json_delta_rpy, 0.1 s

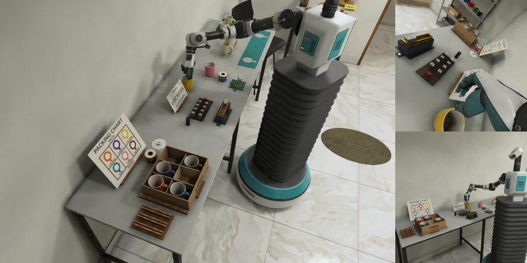R 423 -532 148, -2 -2 -100, 78 63 -3, 19, tips 16 30 124, 23 63 125, 6 64 125, -10 40 66, -21 39 60. Base. Camera 1306 685 1227, -42 -54 -73, -80 60 1

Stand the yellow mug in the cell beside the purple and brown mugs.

{"base": {"forward": -7.1, "left": -11.2, "turn_left": 0.3}}
